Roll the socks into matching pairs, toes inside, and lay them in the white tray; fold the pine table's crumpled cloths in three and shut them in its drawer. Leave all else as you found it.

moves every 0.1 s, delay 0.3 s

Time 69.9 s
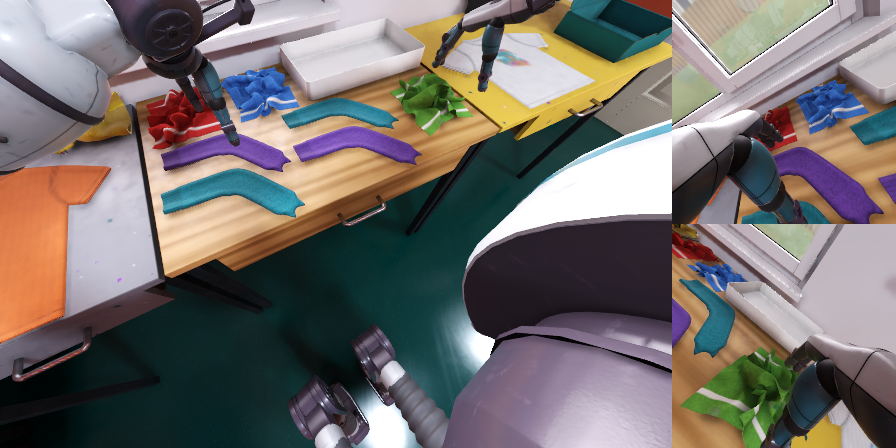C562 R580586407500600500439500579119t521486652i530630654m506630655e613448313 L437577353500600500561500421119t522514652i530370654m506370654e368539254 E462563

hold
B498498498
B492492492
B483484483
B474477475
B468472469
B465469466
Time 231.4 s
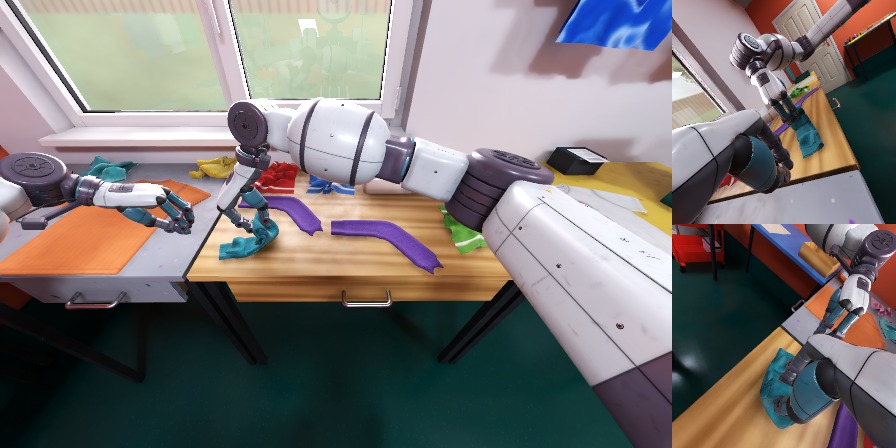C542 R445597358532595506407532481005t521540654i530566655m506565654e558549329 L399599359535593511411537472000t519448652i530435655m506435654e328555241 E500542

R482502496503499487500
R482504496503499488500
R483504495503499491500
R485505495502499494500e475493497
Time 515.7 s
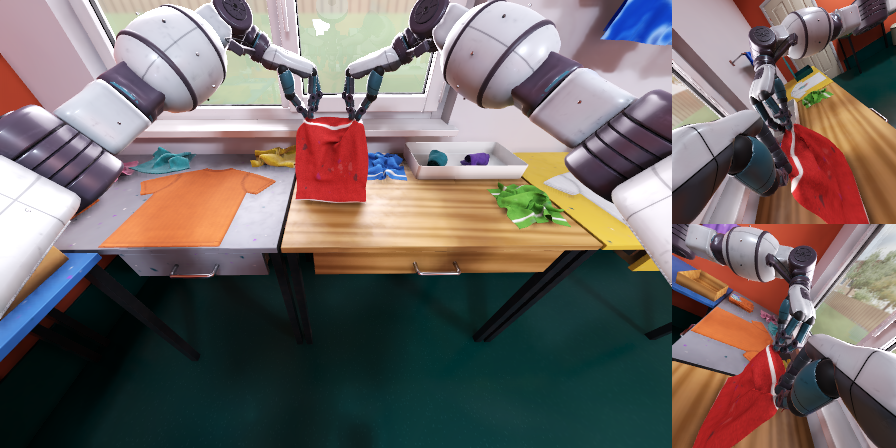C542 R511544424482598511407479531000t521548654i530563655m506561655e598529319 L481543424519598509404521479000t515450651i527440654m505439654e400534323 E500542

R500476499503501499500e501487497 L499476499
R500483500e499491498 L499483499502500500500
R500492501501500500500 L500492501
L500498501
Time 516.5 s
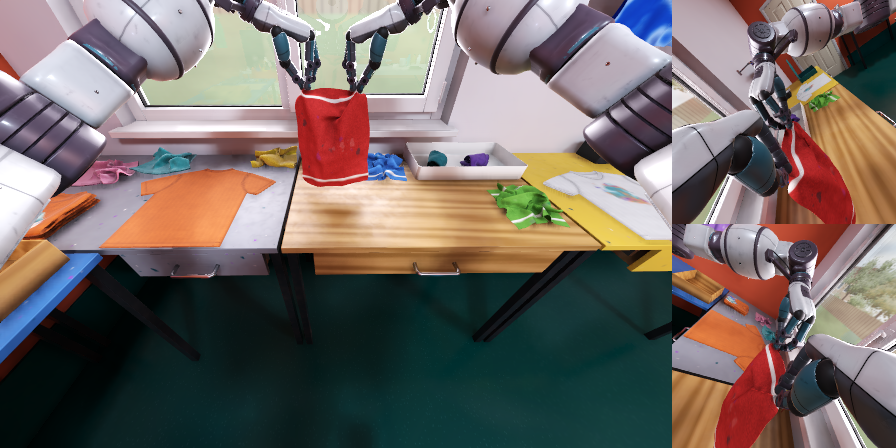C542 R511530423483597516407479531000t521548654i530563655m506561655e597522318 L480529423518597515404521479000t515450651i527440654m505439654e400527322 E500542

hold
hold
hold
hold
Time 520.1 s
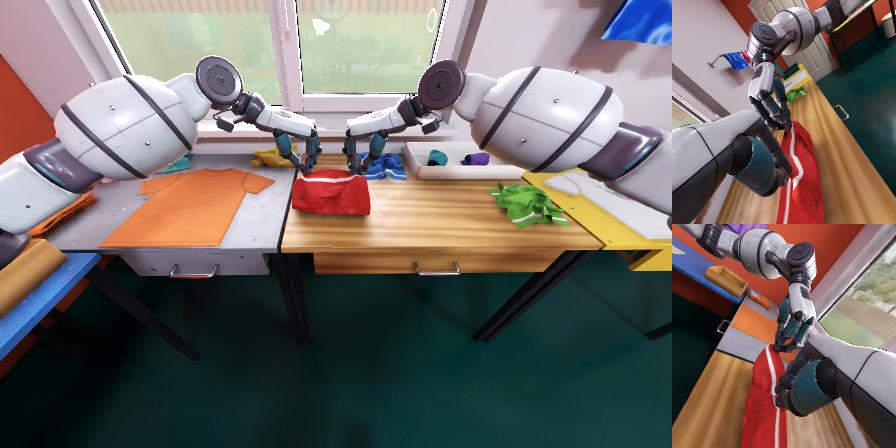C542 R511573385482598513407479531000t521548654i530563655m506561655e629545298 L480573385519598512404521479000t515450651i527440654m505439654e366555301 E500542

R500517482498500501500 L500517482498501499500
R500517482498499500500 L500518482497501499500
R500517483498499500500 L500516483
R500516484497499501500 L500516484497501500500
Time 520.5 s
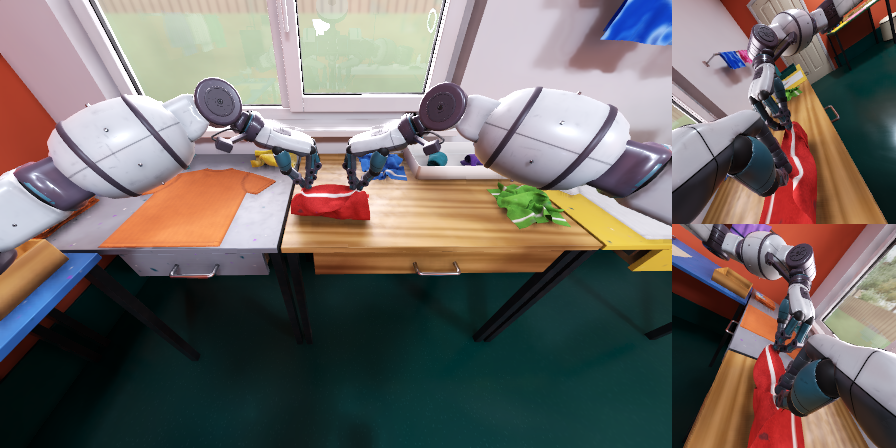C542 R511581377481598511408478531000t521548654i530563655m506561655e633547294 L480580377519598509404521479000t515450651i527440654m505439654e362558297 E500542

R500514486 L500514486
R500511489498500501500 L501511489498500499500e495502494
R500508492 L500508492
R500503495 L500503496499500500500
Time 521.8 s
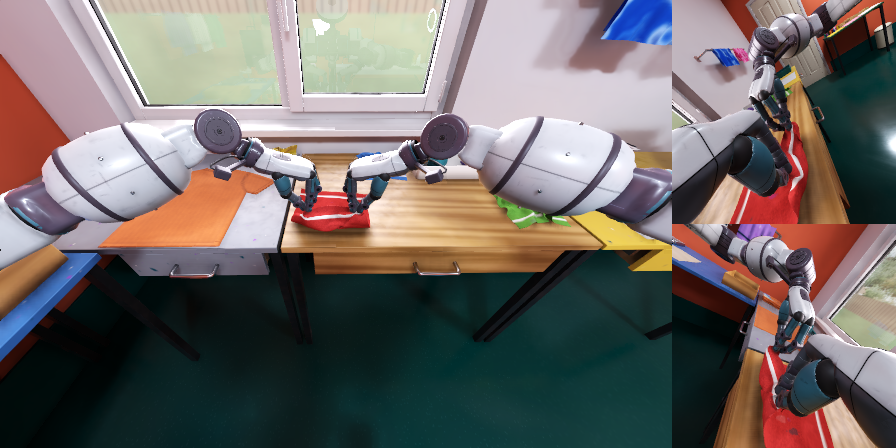C542 R511590368480598507407479531000t521548654i530563655m506561655e637551290 L480589367520598504404520479000t515450651i527440654m505439654e357562291 E500542

R499511494e501502498 L499510492
R500514494e502502497 L499513498
R500515494e502503497 L499515502
R501517495 L500516505
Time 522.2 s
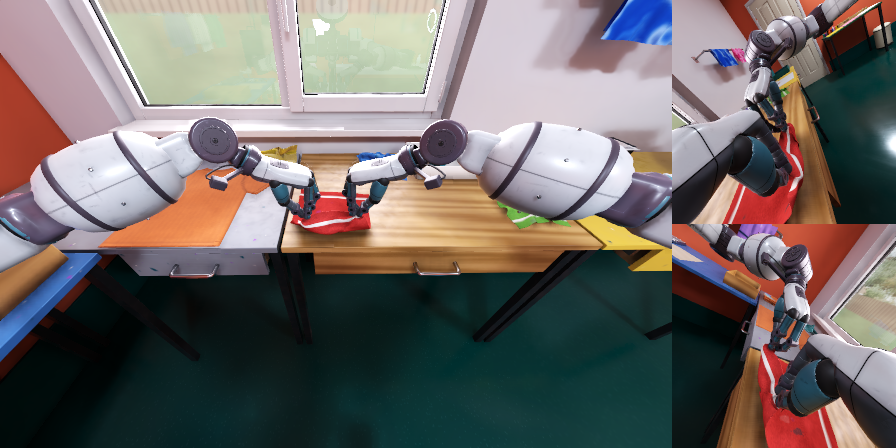C542 R510593366480598507407479531000t521548654i530563655m506561655e637552289 L479592362520598505404520479000t515450651i527440654m505439654e355563288 E500542

R500515498 L500515507
R500512502 L501512510
R500510505499500499500 L501511512500500501500
R500508508499500498500 L501510514500500502500
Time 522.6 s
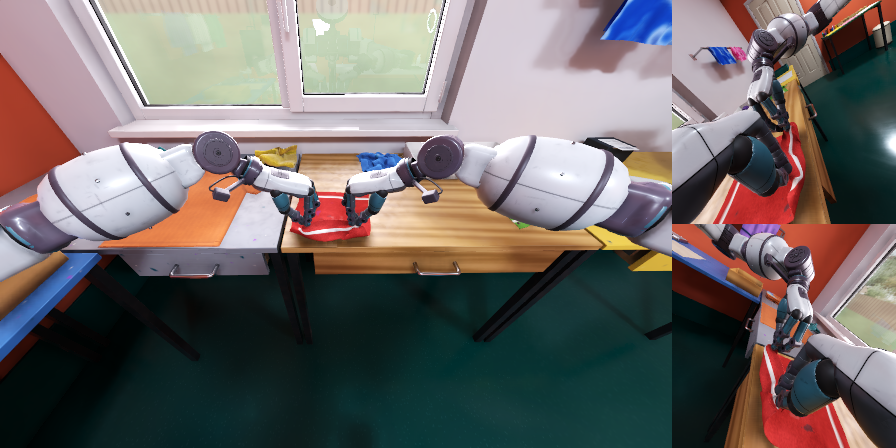C542 R510599364480598507407479531000t521548654i530563655m506561655e638554288 L479598363520598504404520479000t515450651i527440654m505439654e356566288 E500542

R500507510 L501509516500500502500e509500510
R500506511500500498500 L501507517500500502500e510499511
R501506512500500498500 L501506517500500502500e511501511
R500505512 L502505516e510500510
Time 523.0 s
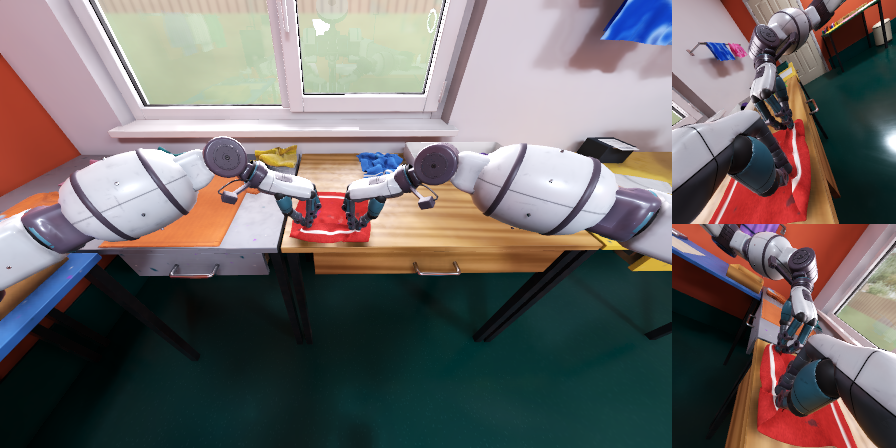C542 R510603366481598506407481531000t521548654i530563655m506561655e636556290 L479603369518598504404519479000t515450651i527440654m505439654e359567291 E500542

R501505512500500499500 L501505516500500501500
R500504512500500498500 L501504517500500502500
R501503513 L502505516
R501503514499500499500 L501504516
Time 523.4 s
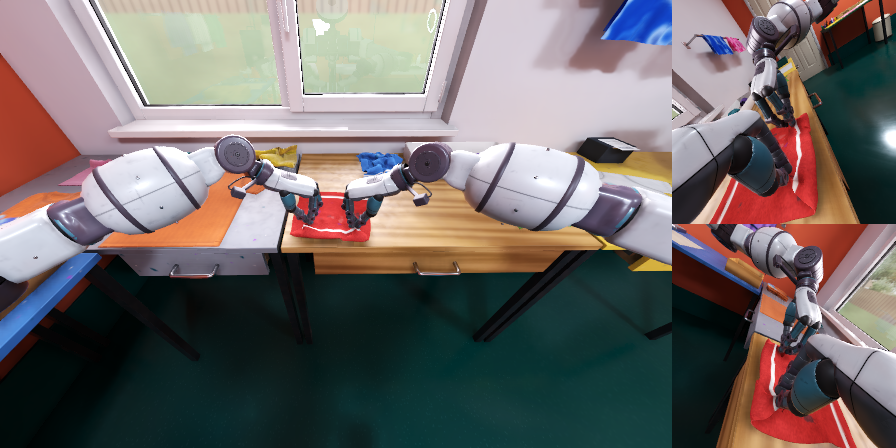C542 R511606371483598505407482531000t521548654i530563655m506561655e633557292 L480605376516599504404517479000t515450651i527440654m505439654e363567295 E500542

R501502513499500499500 L501503514500500501500
R500501510500500499500 L500501511
R500500507 L501500508500500501500
hold
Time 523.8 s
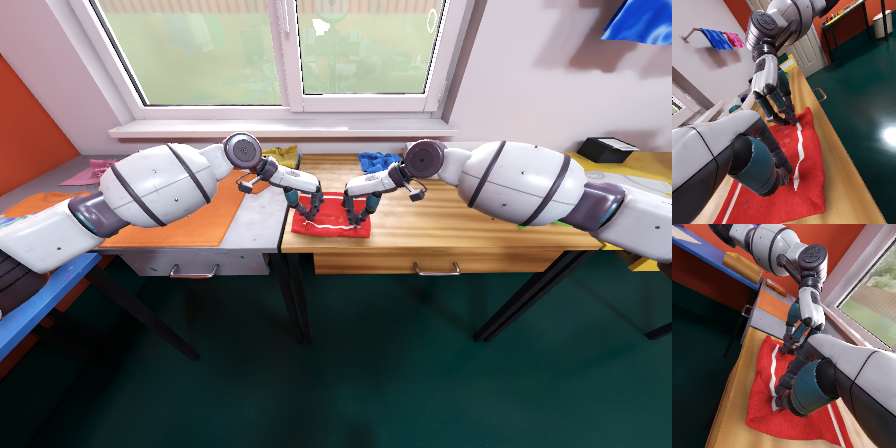C542 R511607377485599504406485531000t521548654i530563655m506561655e630557295 L480607382515599503403515479000t515450651i527440654m505439654e368568299 E500542

R500500501
hold
hold
R501501502499500498500e497494504 L499501502500500502500
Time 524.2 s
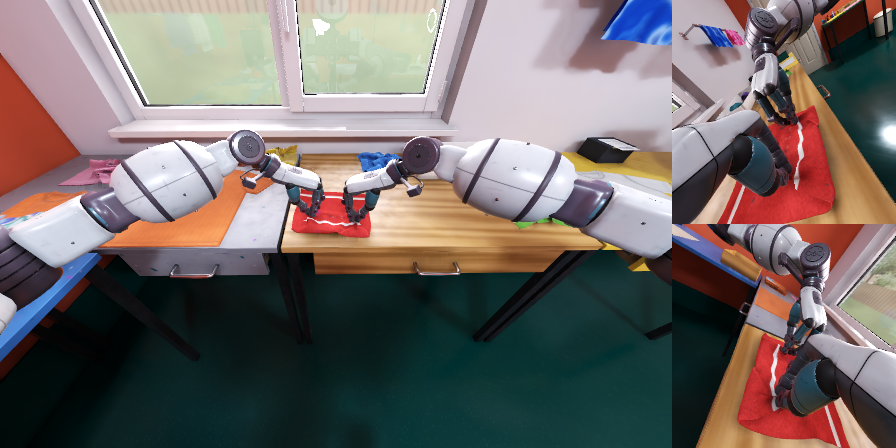C542 R511607379486599505406485531000t521548654i530563655m506561655e629557296 L481607385514599503403514479000t515450651i527440654m505439654e369568300 E500542

R501502503499500496500 L499503503499500504500
R500503504499500495500 L500503504499500505500
R500504503498500495500 L500503504499500505500
R501503503498500495500 L499503503499500505500
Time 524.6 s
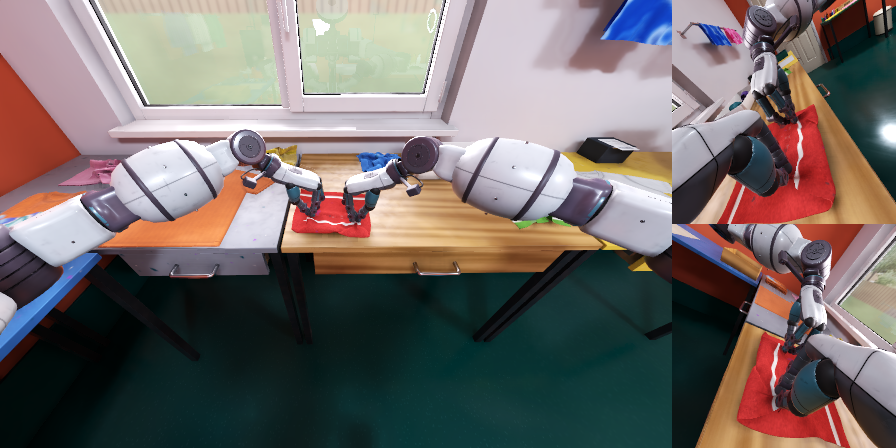C542 R512608380489599504406488532000t521548654i530563655m506561655e628556298 L480608386511599503403511479000t515450651i527440654m505439654e370567301 E500542

R501503503499500496500 L499503503499500504500
R500502502499500497500 L500502502499500503500
R500501501
L500500500
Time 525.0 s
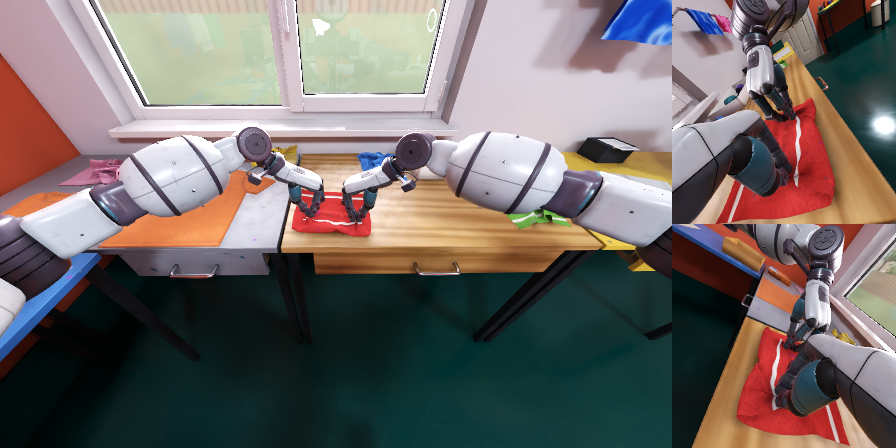C542 R512609381495600502405495532000t521549654i530563655m506561655e626554300 L480609387504600501402504479000t515450651i527440654m505439654e373565304 E500542

hold
hold
hold
L500501500
hold
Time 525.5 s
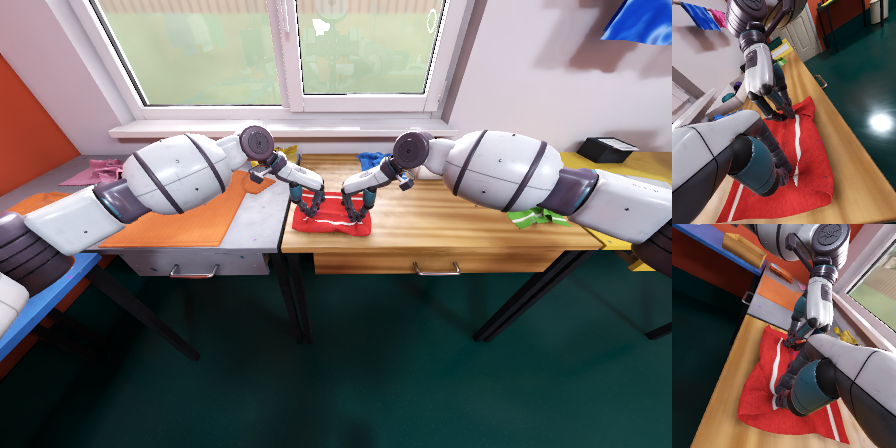C542 R512609381497600501405497532000t521549654i530563655m506561655e625554301 L480609387503600501402503479000t515450651i527440654m505439654e373565304 E500542

L500502500
hold
R500501500 L500502501
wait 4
R501501501500498500500t503523491i499487494m500495496 L498501500t508484494i502512495m501503498
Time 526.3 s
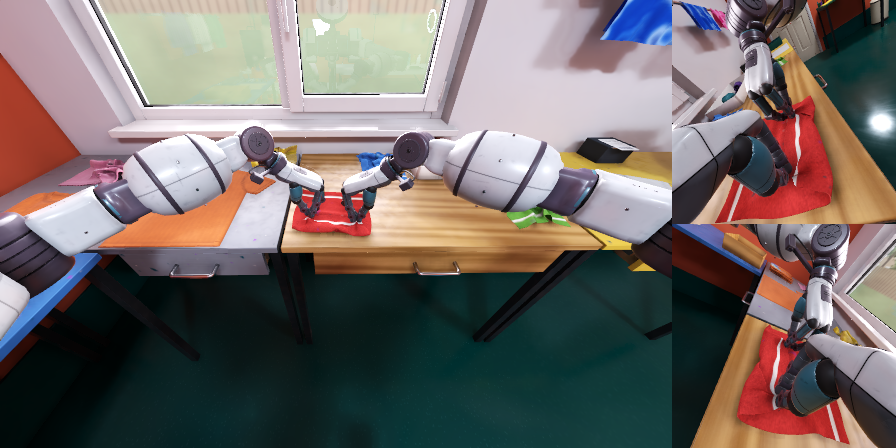C542 R512609381497600501405497532000t521549654i530563655m506561655e625554301 L480609387503600501402503479000t515450651i527440654m505439654e373565305 E500542

R503501501500497500500t502505497i500505500m500508499 L497501500500501500500t507499499i502498500m500490501
R503501501500497500500t501485499i500519500m500518500 L497502500500502500500t506518502i502475503m499480501
R503501501500497500500t501477500i500524501m501521501 L497501500500503500500t505524502i501472501m499476501
R503500500500496500500t500477501i500521499m500517500 L497502500t504523502i502471500m501481500
R504500500500496500500t500488500i500510499m500513500 L497502500500502500500t501511500i502478498
R504500501500496500500t500494500m500507500 L497501500500502500500i502486498
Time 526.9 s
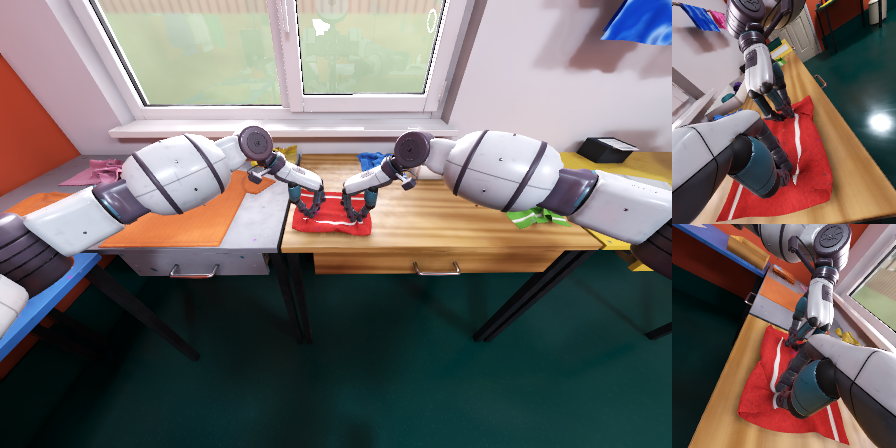C542 R513609382497600501404497529001t521548652i529570655m506569654e625554301 L479609387503600501402503480000t519453651i528436654m505430654e373565304 E500542

R503501501500496500500 L496501500500502500500i500499500
R502501501500497500500 L496501501500502500500i499506501
R503501500500497499500 L496501501500502500500t499499500i499500501
R504501500500496499500 L497501500500502500500t500490499i499502500m500503499
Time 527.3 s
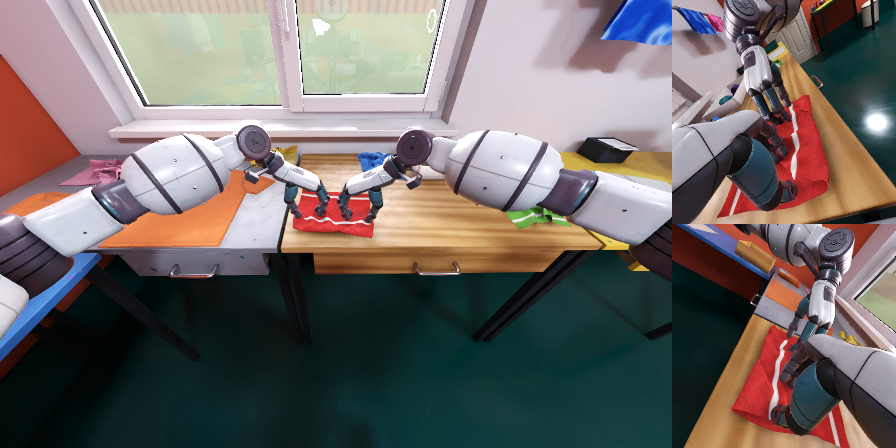C542 R515609382496600501403496522042t521526653i530589654m506589654e625555301 L478609387503600501401503483044t522472653i531403653m506411654e373566304 E500542

R503500501500496500500 L497501500500502501500t500482497i500506499m500506499
R503500501500497500500 L497501501500502500500t501480495i500511498m500507498
R503501501500497500500 L497501501500502500500t500489497i500507499m500505499
R503501500500496500500t500500501 L496500500500502500500t499517503i500499501m500495501
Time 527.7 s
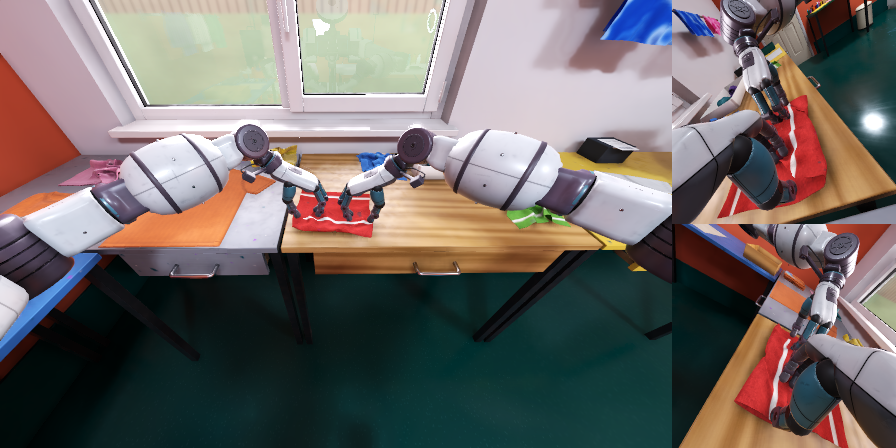C542 R516609382497600501402497517043t521526653i530589654m506589655e624556301 L476609387503600501401503486036t522466652i530407654m506413654e373566304 E500542

R503500500500496500500 L497499500500502500500t498522505i500495502m500493502
hold
R501501501 Li500497501
Lt500506500i500499500
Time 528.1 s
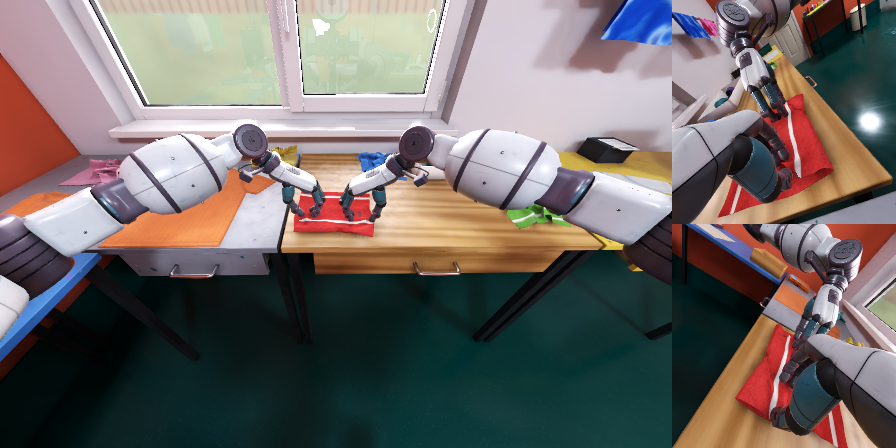C542 R517609382497600501401497512042t522527653i530589654m506589655e624556301 L475609388503600501401503489027t522462651i530413654m506415653e373566304 E500542

Lt500506500i500501500
Rt499499499 Li500501500
Lt500505501
hold
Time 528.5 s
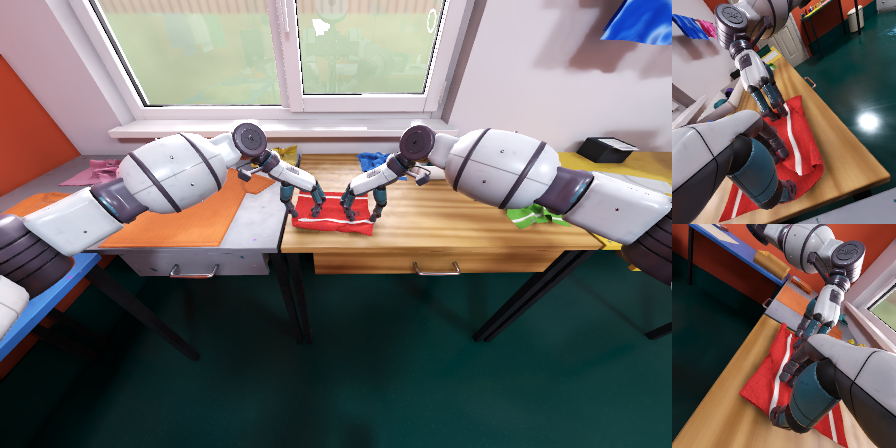C542 R517609382497600501401497511042t522526654i530589654m506589655e624556301 L475609388503600501401503490040t521471653i530410655m506411654e373566304 E500542

hold
hold
Rt500500501 L500501500500500501500
L502498501499501507500
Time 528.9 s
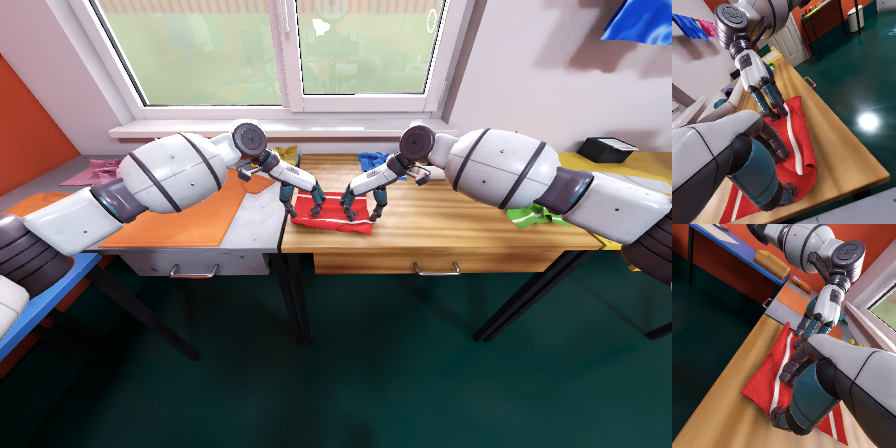C542 R517609382497600501401497511043t521526653i530589654m506589655e624556301 L475609388503600501401503490043t521474653i530411655m506411654e373566304 E500542

L504495502498501513500
L505494503498500514500t500499500
Rt500501499 L504494503499499512500t500498500
L501496502499500507500t500497500
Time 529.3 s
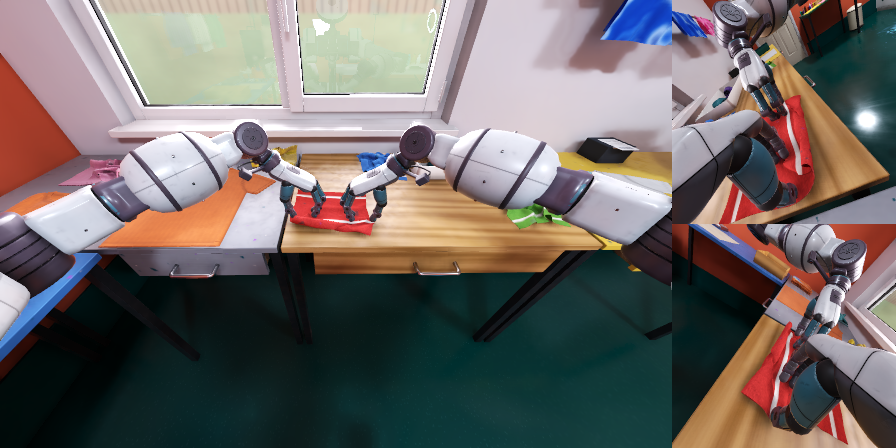C542 R517609382497600501401497511043t521526654i530589654m506589655e624556301 L475609388496600500401497490045t521476654i530411655m506411654e376562307 E500542

L499498502500500504500
L497500502500500502500e501494502
L496500502500500501500
L494500502500500501500
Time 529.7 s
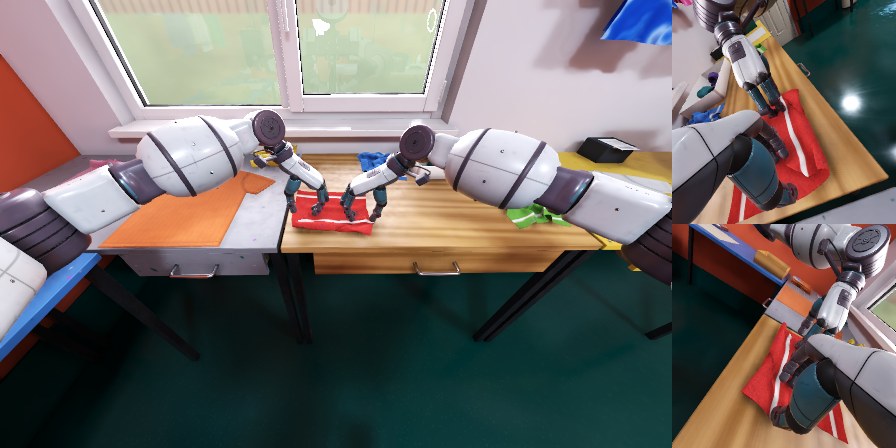C542 R517609382497600501401497511042t521527653i530589654m506589655e624556301 L475607389482598498402482490043t521474654i530411655m506411654e380558311 E500542

L492500502
L491500502500500501500
L490500501
L494500501
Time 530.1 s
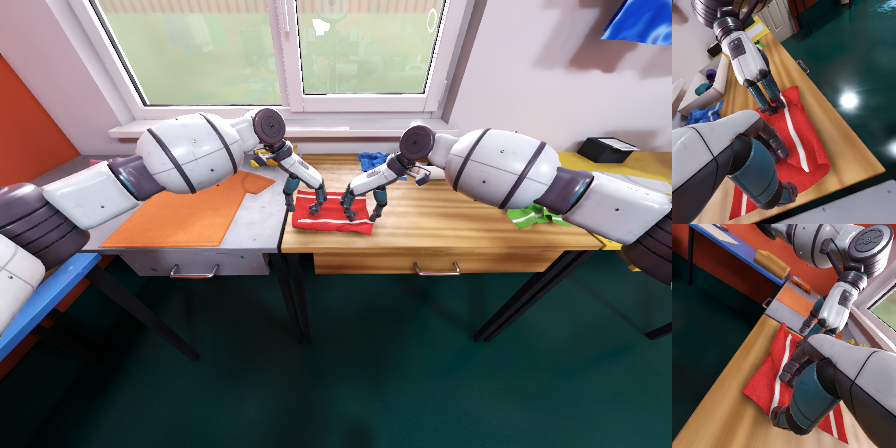C542 R517609382497600501401497511042t521527653i530589654m506589655e624556301 L473607389480598498402480490042t521473654i530411655m506411654e380557311 E500542

hold
L500500500
hold
hold
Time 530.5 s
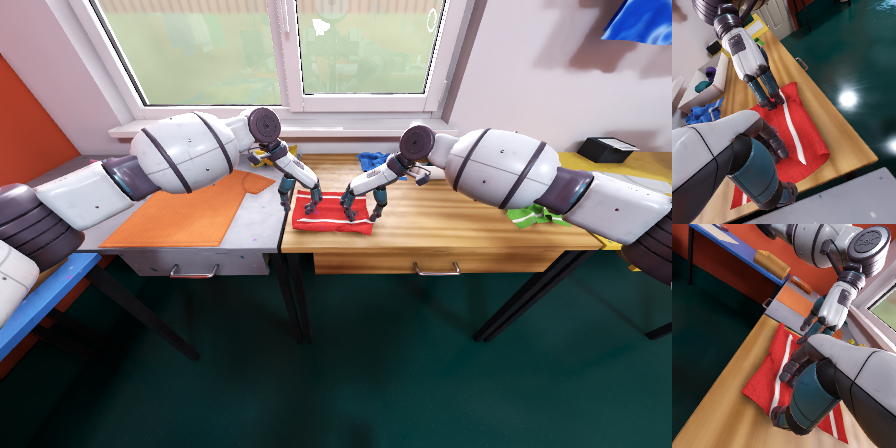C542 R517609382497600501401497511042t521527653i530589654m506589655e624556301 L470607390480598498403480490042t521473654i530411655m506411654e379557310 E500542

R500495500 L500495500500500498500
R500489500 L499489500500500496500
R500483500e501490501 L499485500501500494500
R500481501e500488502 L499483501501499493500
R500480506499502500500 L498482505501498492500
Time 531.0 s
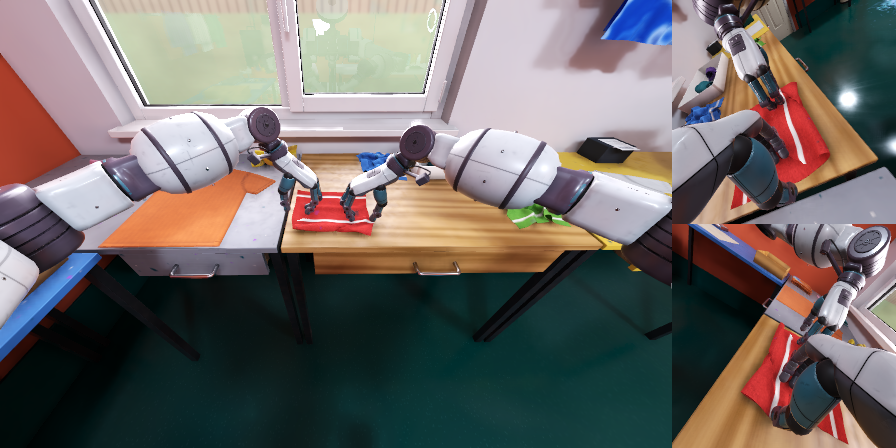C542 R517608382497600501401497511042t521527653i530589654m506589655e624556301 L470605390481598498402481490042t521473654i530411655m506411654e378557310 E500542

R501480512499505500500 L498482510501496492500
R501481519500507500500 L498486516501493493500
R501484525500509500500 L499487521501491493500e500497501
R500488529500510501500 L499490524501490494500
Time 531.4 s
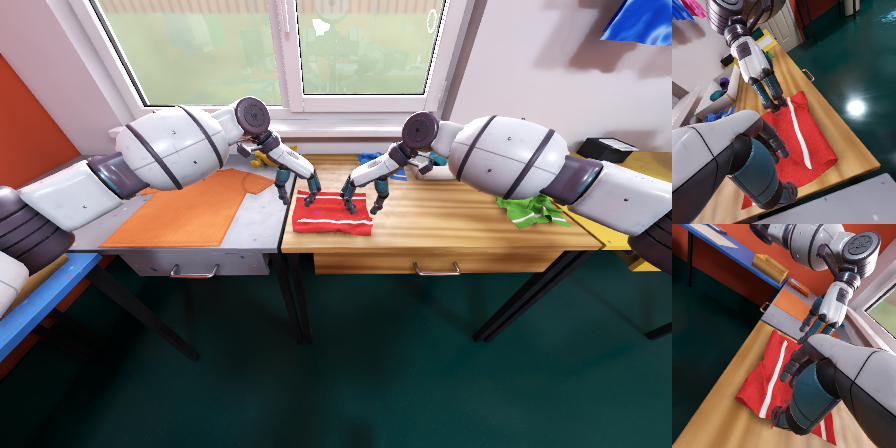C542 R518600384497600500401497513042t521527653i530589654m506589655e623551303 L470598392491600499401491488042t521473654i530411655m506411654e376557308 E500542

R501490529500511501500e491491508 L499492525502489495500
R501494525501510500500 L500496521502490497500
R500496519501507500500 L500497516501493498500
R500499510501504500500 L500499509501496499500
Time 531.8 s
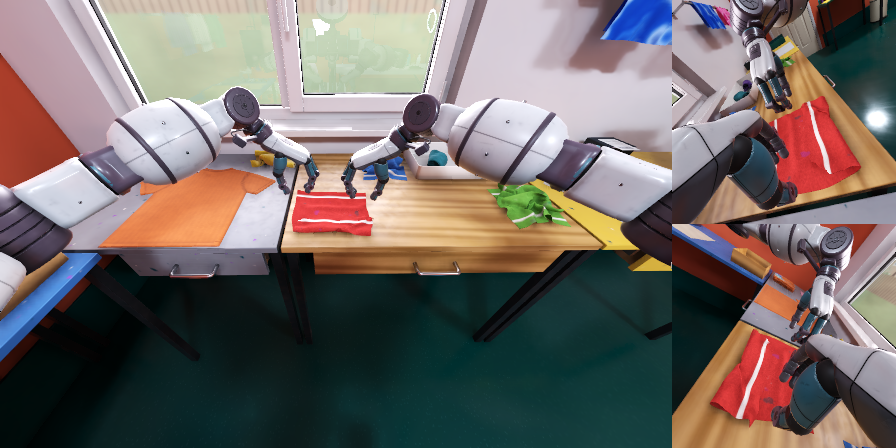C542 R518594394496600500404496526042t521527653i530589654m506589655e619548306 L470593400501600500403501475042t521473654i530411655m506411654e377556309 E500542

R501500504 L500500503
hold
hold
R500500501500503500500i500499500m500498500 L500500501500497500500t500497500i500502500m500501500
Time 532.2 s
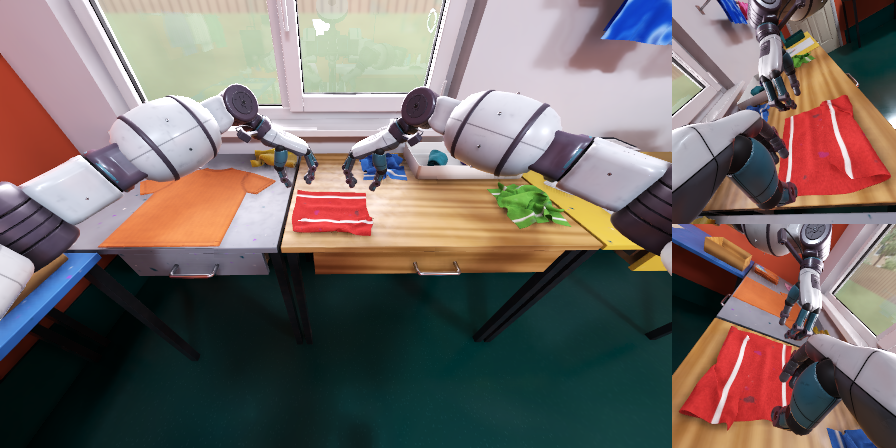C542 R518592401496600501406496535042t521527653i530589654m506589655e618547307 L470592406503600501406504466042t521473654i530411655m506411654e378556309 E500542

R499500503500507500500i501500500m500499500 L500501502500494500500t500496499
R499500504500510500500t501506499i500496499m500498499 L501501504500491500500t501489498i500507499m500503499
R499501504500513500500t500500501i500499500m500499500 L501501504500488500500t500499500i500502500m500502500
R499502505500516500500t500499500e505492497 L501501505500485500500t500495499i500504499m500502500
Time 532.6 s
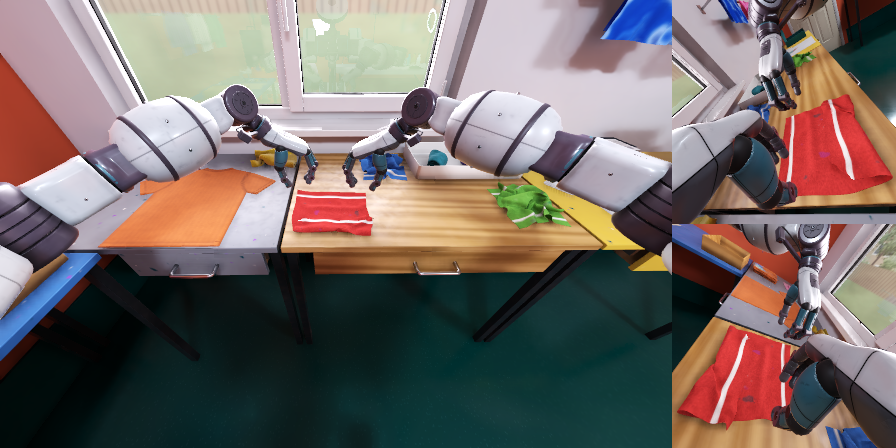C542 R518592401496600501407496538041t521527653i530589654m506588655e618546307 L470592406503600501407504464040t521472654i530412655m506411654e377556309 E500542

R499503506501518500500t500507499i500496500m500497500e505490497 L500502506501484500500t499504501i500498501m500500501
R498502507501519500500t500501500i500500501m500499500e503491498 L500503506501483500500i500498500
R498504507500519500500t500503500i500499500m500499500e501494499 L500503505500483500500
R498505506500518500500t500497501m500501500e499493501 L501504505500483500500t500502500
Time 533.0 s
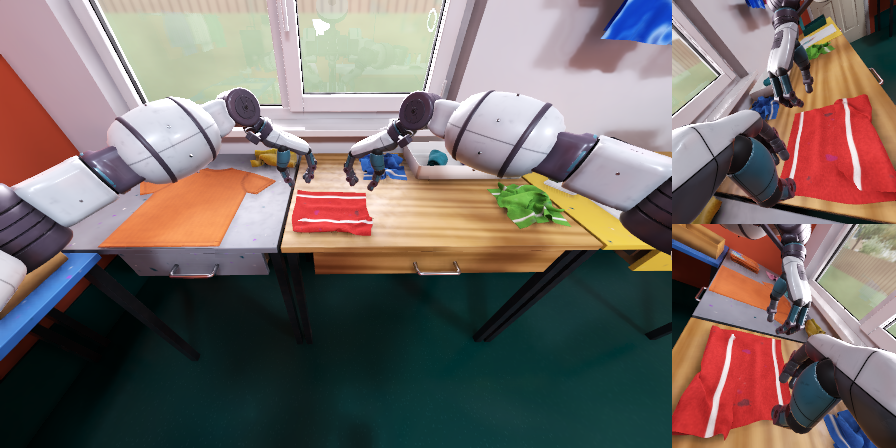C542 R518593403497600502417497556039t521528653i530588654m506587654e620543306 L471592408503600502415503447031t522466653i530416654m506414654e375555308 E500542

R499505506501518500500e499493501 L501505505501483500500
R498506505501519500500e498495502 L500506505501483500500
R498508505500519500500e496498504 L500507504500483500500e500497501
R498511505500519500500e493500505 L500511504500482500500
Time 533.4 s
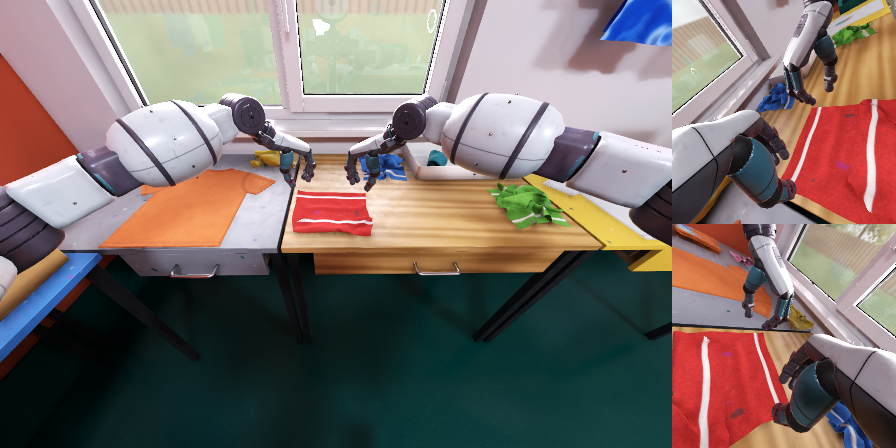C542 R518595406498600502435497576035t521531653i530586654m506586654e619541306 L471594411502600502431503428036t521470653i530414654m506413655e374554308 E500542

R498512506500518500500 L501512505500482500500
R498514505500517499500 L501514504500484501500
R498514504500515499500 L500514503500486501500
R498511503500512500500 L500512503500489501500
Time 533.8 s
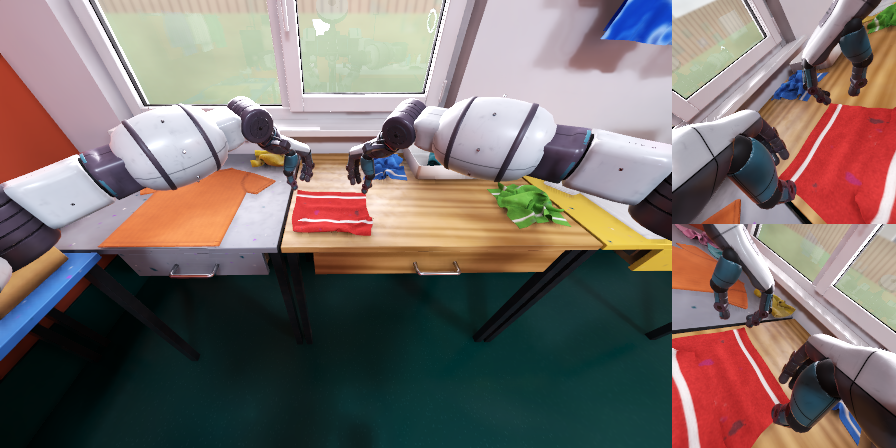C542 R517599408498600503458496591036t521530653i530586654m506586654e617541308 L471598413502600503452503412036t521470653i530414654m506413655e375554308 E500542

R500508502500509500500 L500508502500491500500
R500504501 L501504501
hold
hold
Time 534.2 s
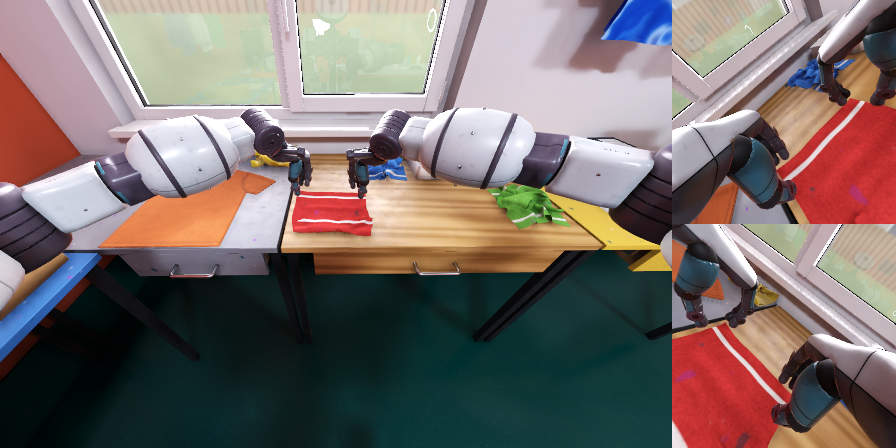C542 R516603410499600503476497597036t521530653i530586654m506586654e614543310 L471603414501600503468503405036t521470653i530414654m506413655e377555309 E500542

R500503500 L499503499
R500507501 L499506499
R501509501e499500501 L499508499
R501508501 L499508499
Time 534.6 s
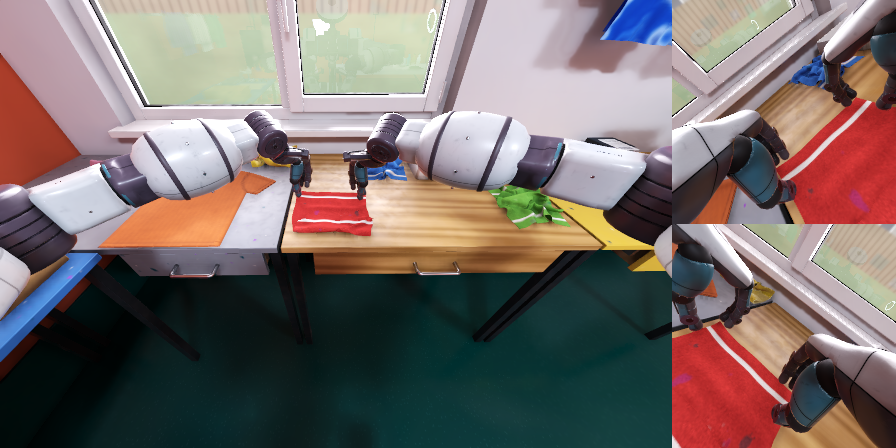C542 R516605410499600503480497598036t521530653i530586654m506586654e614543310 L471604414501600503472503404036t521470653i530414654m506413655e377556309 E500542

R501507501 L499508499
R501506501 L499507499
R500504501
L500502500
